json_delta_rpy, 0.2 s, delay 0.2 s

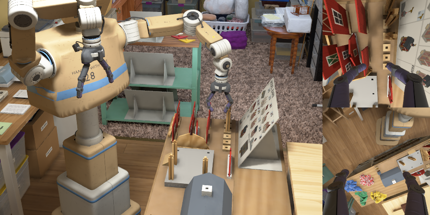R 336 -233 535, 0 0 -100, 0 100 0, 126, tips 0 -74 146, 0 74 147. L 402 466 175, -2 -2 -100, 87 49 -3, 48, tips 0 32 145, 0 -32 146. Base. Camera 1390 -1187 1181, -56 69 -46, 78 62 -1

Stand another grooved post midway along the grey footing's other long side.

{"left": {"position": {"x": 1.3, "y": 28.2, "z": -2.2}}}
